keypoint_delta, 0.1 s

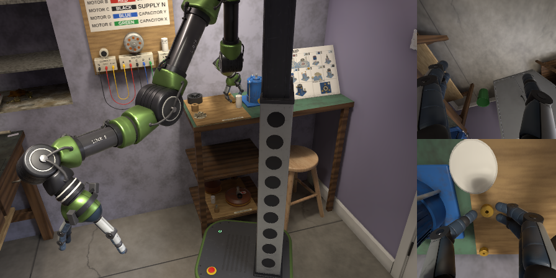R 112 769 1855, 0 100 0, -94 0 -33, 32, tips 0 -25 145, 12 24 146, -12 24 147. L -305 597 579, 0 100 0, 98 0 -19, 126, tips 0 75 145, 12 -74 147, -12 -74 147. Base. Camera 806, -2 49 87, 100 5 0

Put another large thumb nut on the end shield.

R499509500500500499500500499t500500500i500500500m500500500 L500500500500500500500500500 B500500500
